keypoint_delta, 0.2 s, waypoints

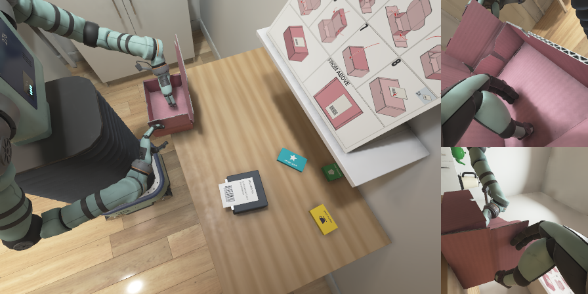R -198 677 326, 58 43 69, -16 -77 62, 48, tips 13 9 104, 18 68 105, 3 71 105. L -202 750 530, 11 99 3, -35 1 94, 45, tips 12 -10 104, 17 -68 105, 3 -68 105. Base. Camera 1506, 1 92 39, 100 -1 0

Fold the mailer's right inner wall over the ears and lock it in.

R506489531482518500479514510t500499500i500503500m500500500 L498509502505500494501498502t503496500i501500500m500500500 B500501500
